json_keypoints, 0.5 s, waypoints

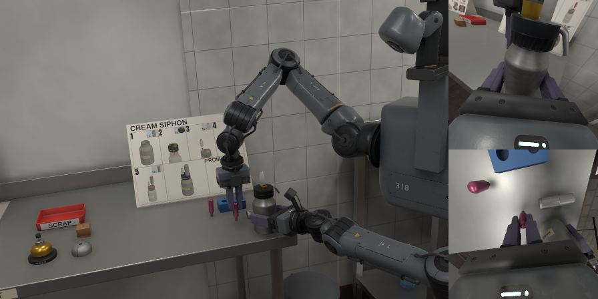R 297 -501 914, 0 0 -100, -86 51 0, 16. L 271 -407 900, -2 -99 -14, -100 2 0, 70. Base. Camera 1165 421 1504, -64 -70 -31, -72 69 -8
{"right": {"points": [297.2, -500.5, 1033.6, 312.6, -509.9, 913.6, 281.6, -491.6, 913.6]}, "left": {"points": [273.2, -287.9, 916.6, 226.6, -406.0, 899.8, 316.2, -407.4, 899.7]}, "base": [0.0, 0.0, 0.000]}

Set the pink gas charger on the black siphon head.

{"right": {"points": [335.0, -450.7, 1148.7, 342.8, -457.0, 1028.7, 327.2, -444.5, 1028.7]}, "left": {"points": [273.3, -288.6, 917.2, 231.7, -406.8, 899.9, 311.5, -408.0, 900.0]}}
